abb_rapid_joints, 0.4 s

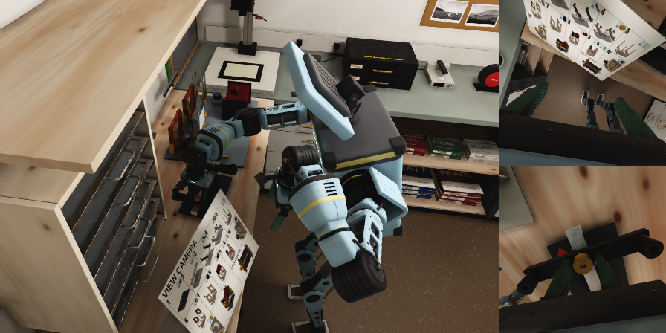R joints 96 3 -78 60 75 -94 -13, 565 -5 93, 0 0 -100, 92 -38 0, 38. L joints 143 68 -83 132 115 -104 67, 317 289 352, 26 0 -97, 0 -100 0, 110. Torso joints 478. Base. Camera 440 989 1175, -5 -73 -68, -100 4 3
T_ROB_R: MoveAbsJ [96.1,3.0,-77.8,59.5,75.1,-94.4,-12.6], vmax, fine, tool0;
T_ROB_R: g_MoveTo 38.0;
T_ROB_L: MoveAbsJ [143.4,68.4,-82.8,132.1,115.1,-104.3,67.4], vmax, fine, tool0;
T_ROB_L: g_MoveTo 110.0;
Set_torso [478.2];
Set_base [0.0,0.0,0.0];

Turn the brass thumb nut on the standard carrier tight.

T_ROB_R: MoveAbsJ [97.3,3.1,-80.5,59.2,77.6,-92.9,-64.4], vmax, fine, tool0;
T_ROB_L: MoveAbsJ [143.3,68.5,-82.9,132.2,115.0,-104.3,67.3], vmax, fine, tool0;
Set_base [0.0,-0.1,0.0];
